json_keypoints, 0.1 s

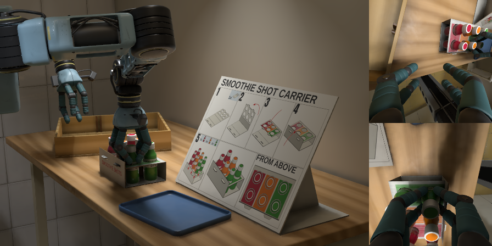R 403 -39 70, -1 0 -100, -100 2 1, 9, tips 19 -12 130, 19 13 130, -19 14 131, -19 -14 131. L 354 231 145, 1 -47 -88, 1 -88 47, 47, tips 19 31 131, 19 -32 131, -19 -31 132, -19 31 131. Base. Camera -201 -1397 471, 48 85 -21, 87 -49 -3
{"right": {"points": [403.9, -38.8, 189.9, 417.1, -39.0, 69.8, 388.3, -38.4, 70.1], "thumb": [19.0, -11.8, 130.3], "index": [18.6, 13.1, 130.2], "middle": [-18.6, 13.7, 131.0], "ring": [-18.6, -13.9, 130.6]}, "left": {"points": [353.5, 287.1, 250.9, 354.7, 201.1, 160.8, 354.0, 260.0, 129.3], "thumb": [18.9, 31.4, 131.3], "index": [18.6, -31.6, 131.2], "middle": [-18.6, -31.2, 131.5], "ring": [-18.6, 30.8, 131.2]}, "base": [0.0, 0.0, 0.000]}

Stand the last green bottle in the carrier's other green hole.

{"right": {"points": [403.8, -38.6, 189.3, 412.6, -38.6, 69.2, 392.6, -38.2, 69.4], "thumb": [18.5, -6.8, 128.8], "index": [18.6, 4.6, 126.6], "middle": [-18.6, 3.7, 127.0], "ring": [-18.6, -4.4, 127.1]}, "left": {"points": [353.5, 287.1, 250.8, 354.7, 201.0, 160.8, 353.9, 260.0, 129.2], "index": [18.6, -31.3, 131.2], "middle": [-18.6, -31.7, 131.4], "ring": [-18.6, 31.1, 131.3]}}
